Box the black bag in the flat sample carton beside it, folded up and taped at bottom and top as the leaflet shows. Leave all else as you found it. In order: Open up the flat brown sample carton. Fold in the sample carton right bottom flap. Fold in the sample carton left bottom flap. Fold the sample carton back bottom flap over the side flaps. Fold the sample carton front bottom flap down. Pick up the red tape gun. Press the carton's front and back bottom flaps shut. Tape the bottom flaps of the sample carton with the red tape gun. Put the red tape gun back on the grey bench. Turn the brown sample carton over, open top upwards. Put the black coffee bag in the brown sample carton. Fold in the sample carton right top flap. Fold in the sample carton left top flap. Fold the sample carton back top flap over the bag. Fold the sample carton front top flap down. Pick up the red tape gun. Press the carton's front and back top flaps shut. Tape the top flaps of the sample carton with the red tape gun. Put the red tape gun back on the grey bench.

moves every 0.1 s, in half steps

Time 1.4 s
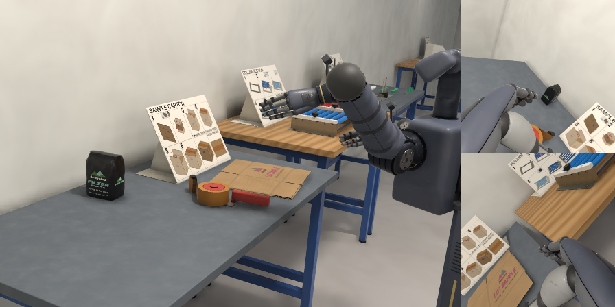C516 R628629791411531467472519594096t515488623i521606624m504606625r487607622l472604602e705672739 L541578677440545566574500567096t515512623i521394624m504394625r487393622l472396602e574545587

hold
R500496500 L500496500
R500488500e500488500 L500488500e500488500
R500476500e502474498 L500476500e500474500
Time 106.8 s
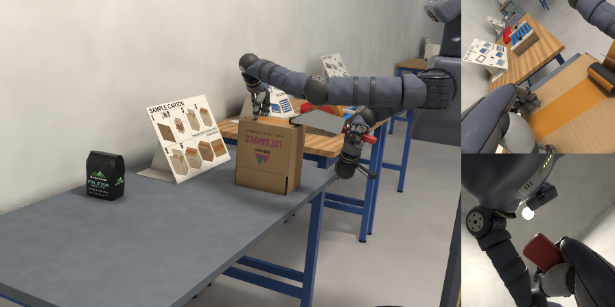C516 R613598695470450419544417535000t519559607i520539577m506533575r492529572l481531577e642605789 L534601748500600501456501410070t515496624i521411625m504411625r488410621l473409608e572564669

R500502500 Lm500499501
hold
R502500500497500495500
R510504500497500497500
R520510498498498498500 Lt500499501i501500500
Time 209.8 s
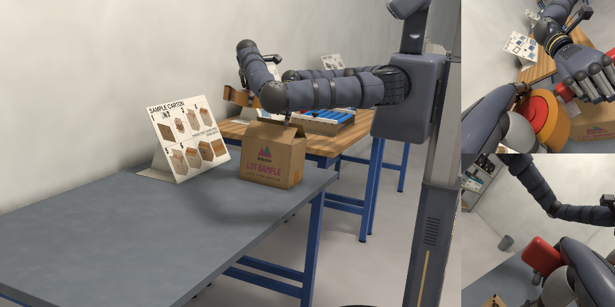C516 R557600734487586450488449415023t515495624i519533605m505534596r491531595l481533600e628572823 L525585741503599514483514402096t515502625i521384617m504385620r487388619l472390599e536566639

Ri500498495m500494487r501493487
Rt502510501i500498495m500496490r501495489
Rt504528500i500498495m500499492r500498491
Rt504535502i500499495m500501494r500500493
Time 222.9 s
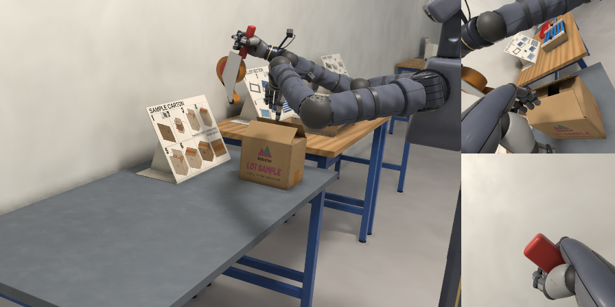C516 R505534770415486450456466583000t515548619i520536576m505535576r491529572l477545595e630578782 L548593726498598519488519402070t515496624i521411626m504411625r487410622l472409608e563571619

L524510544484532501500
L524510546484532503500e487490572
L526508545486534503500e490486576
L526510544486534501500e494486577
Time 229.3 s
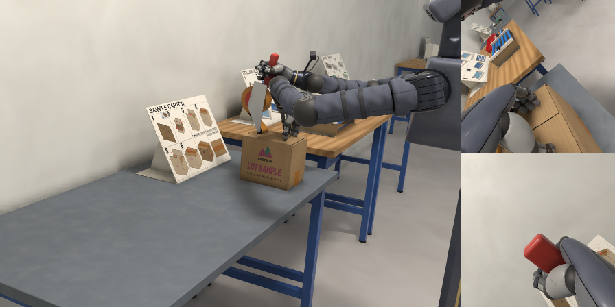C516 R530559756413494450453479585000t514548619i520536575m505535576r491530573l475551594e648581800 L563620752500600501450500413069t515495624i521411625m504411625r487410622l472409608e563578655

R545506474500502500500e519508512 L497498497m500500501
R522506487e510504506 L494476493
Re502502502 L486462483502500500500
L464472459505500497500
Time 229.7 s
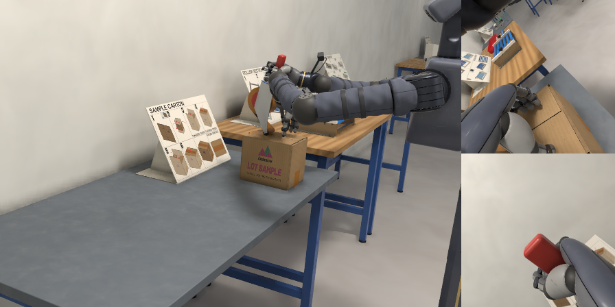C516 R534559753413494451453478586000t514548619i520536575m505535576r491530573l475551594e650582801 L561615749500600502450501413070t515496624i521411625m504411626r487410622l472409608e562576653

L448490440509500494500
L442496433511500494500
R507506494500500502500 L443496435511502494500
R531508483504500507500 L443498437509500494500
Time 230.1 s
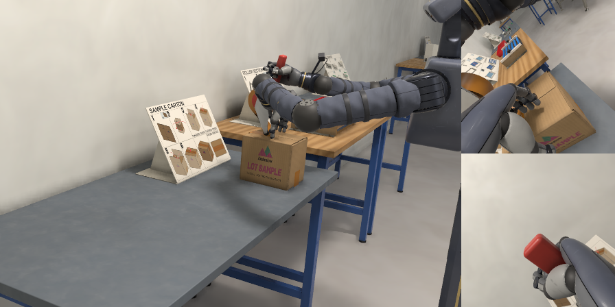C516 R536559752413494451453477585000t514548619i520536575m505535576r491530573l475551594e650582801 L548614734505599510450511414070t515496624i521411625m504411626r487410622l472409608e562578641

R551508472504500511500 L439498456507500494500
R559510469505500513500 L430498499e497486531
R558512467507500515500 L424498535e495474579
R560516466508500519500e524536497 L426500547e500472596
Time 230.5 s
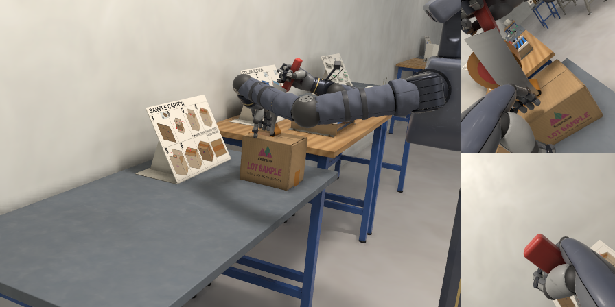C516 R549559744414488450457466583000t514548619i520536575m505535576r491530573l475551594e655588802 L533613735507599512450514415070t515496624i521411625m504411626r487410622l472409608e561576646

R566522465509500521500e528540496 L434502543e508468601
R575524457511500522500e531546493 L456500526500500502500
R580528452513498524500e533546491
R581536450514498528500e532546489
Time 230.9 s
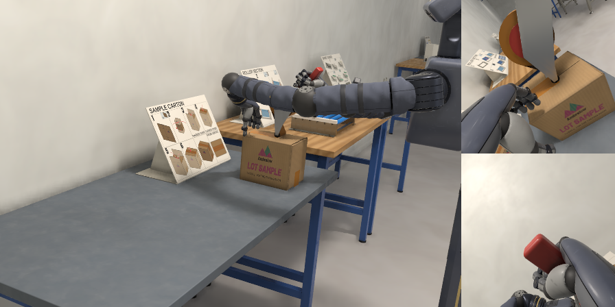C516 R566563735418477448465449578000t514548619i520536575m505535576r491530573l475551594e661596801 L526613740507599512450514415070t515496624i521411625m504411626r487410622l472409608e563572661

R581544450515498530500e532544487 L500500502
R580548452512498528500e530542485 L512502526497500503500
R580548454512498528500e527538484 L530504555491500504500
R573556460512498528500e521532483 L540504571489500506500
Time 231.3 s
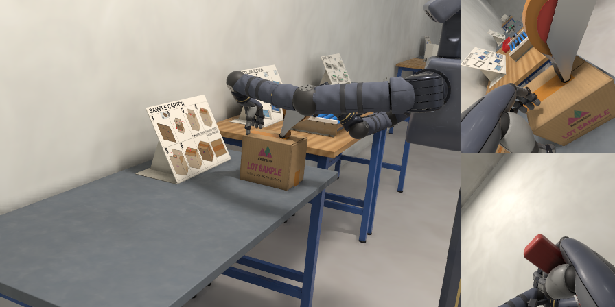C516 R584571724425466444479431570000t514548619i520536575m505535576r491530573l475551595e668605799 L530614747505600508450510414070t515496624i521411625m504411626r487410622l472409608e564571665

R562564466514498528500e513526483 L540504573489500506500
R556568467514498528500e508526482 L540504571489500506500
R554568466514498528500e506526478 L537504568491500506500
R554568466514498526500e503526475 L529514551495500503500
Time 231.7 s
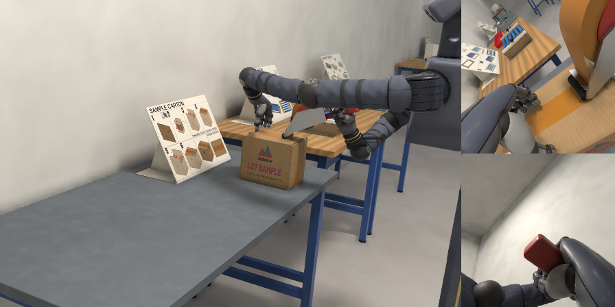C516 R597584717435457438498419558000t514548619i520536575m505535576r491530573l474551595e670609796 L538615762501600501449501414070t515496624i521411625m504411626r487410622l472409608e569568679

R554568468512498526500e499524476 L517524531
R545570472514498526500e494524473 L507528513
R534576476514498526500e492524471 L501526504500500502500
R530578479514498526500e487524466 L500518500
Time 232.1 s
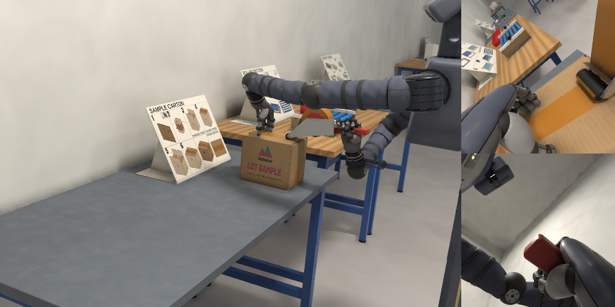C516 R607599711446451431519414547000t514547619i520536575m505535576r491530573l474551595e668613791 L540620765500600501449500414070t515496624i521411625m504411625r487410622l472409608e572569683

R531578481514498526500e486522464
R529578483514498526500e486524462
R527574484513498524500e484524463
R518550488507498513500 Lm500499500
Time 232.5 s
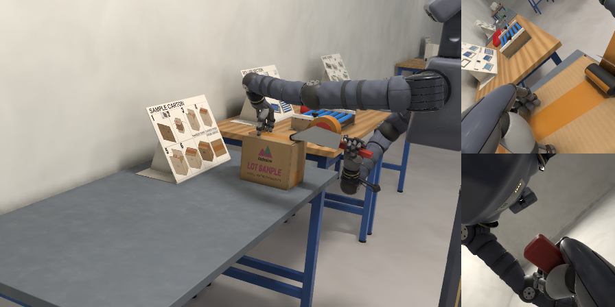C516 R614615707458450424538415536000t514547619i520536575m505535576r491530573l474551595e665617784 L540620765499600501449501414070t515496624i521411625m504411625r487410622l472409608e572570683

hold
R500504500497500495500
Lm500498501
Lt500499500
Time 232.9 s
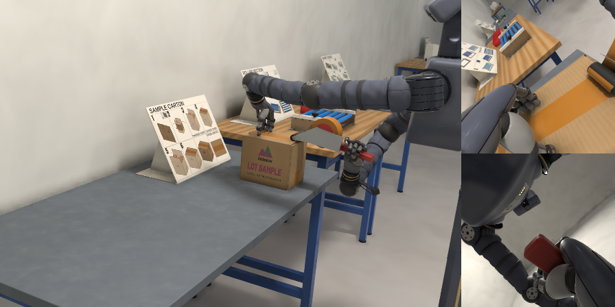C516 R615616706459450423539415535000t514548619i520536575m505535576r491530573l474551595e664617783 L540620765499600501449501414070t515496624i521411625m504411625r487410622l472409608e572570683

R501504496495500495500
R506508489497502497500
R513514485498502500500
R517516486498500500500
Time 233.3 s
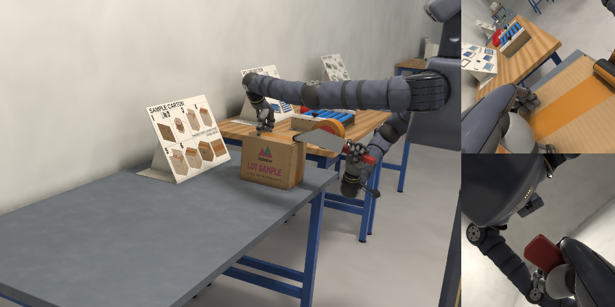C516 R617618704460450423542415533000t514548619i520536575m505535576r491530573l474551595e664618782 L540620765499600501449501414070t515496624i521411625m504411625r487410622l472409608e572570683

R520516488498500500500
R520514489498500498500
R511514494497500497500
R502512500
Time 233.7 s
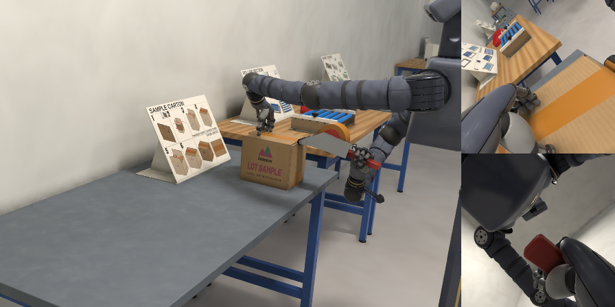C516 R621622701461450423543416532000t514548619i520536575m505535576r491530573l474551594e666620780 L540620765499600501450501414070t515496624i521411625m504411625r487410622l472409608e572570683

R496508501 Lm501498501
L498508500498500498500t501500500
Rl500501500 L500508500
Rl499502500
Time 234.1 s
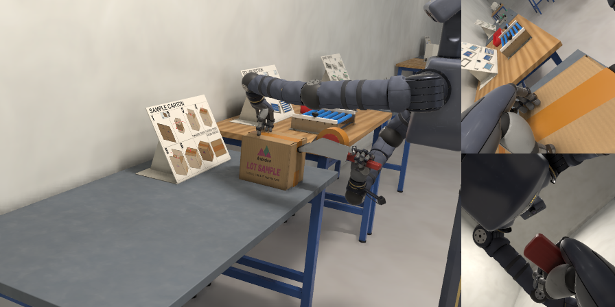C516 R621623701459450424541415534000t514548619i520536576m505535576r491529573l475551594e666621779 L540620765500600501450501414070t515496624i521411625m504411625r487410622l472409608e572570683

Rl498503499
Rl498503499
R490498500503500503500 Lm500497501
R485500495503502503500l500502499
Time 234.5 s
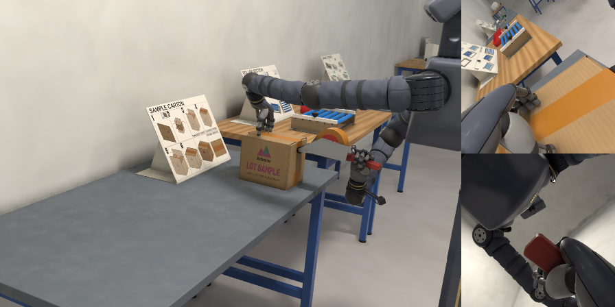C516 R620623701459449424541416534000t514548619i520536576m505535576r491529573l472554593e666622778 L540620765500600501450501414070t515496624i521411625m504411625r487410622l472409608e572570683

R485506497
R490514500
R491518504 Lt499500500
R491518506l500501500
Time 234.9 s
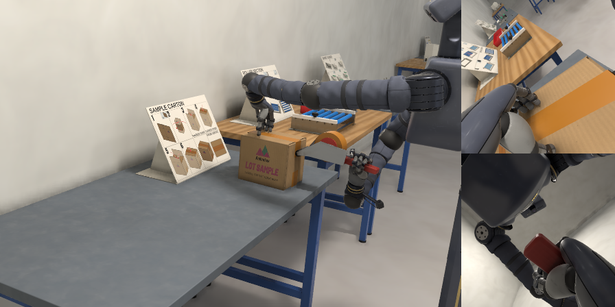C516 R619626701458449425542416534000t514548619i520536576m505535576r491529573l473555592e666623775 L540620765500600501450501413070t515496624i521411625m503410625r487410622l472409608e572570683

R491516506l499502499
R491516504l499503499 Lm501498500
R491516504l498503499 Lm502499500
R491514506l499503499
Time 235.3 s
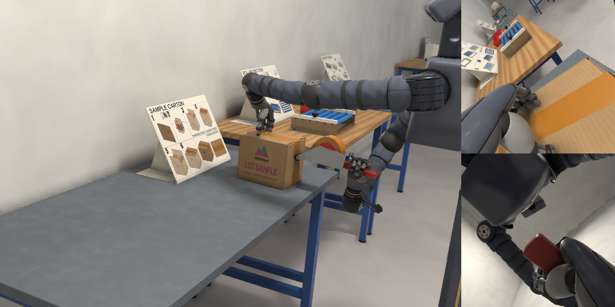C516 R618631701458449425542416534000t514548619i520536576m505535576r491529573l471558591e665625772 L540620765500600501450501413071t514496624i521411625m504409625r487410622l472409608e572570683

R493506506l499502499 Lt501500500
R493500504 Lm501500501
R493498504 Lm501501501
Lm500501501
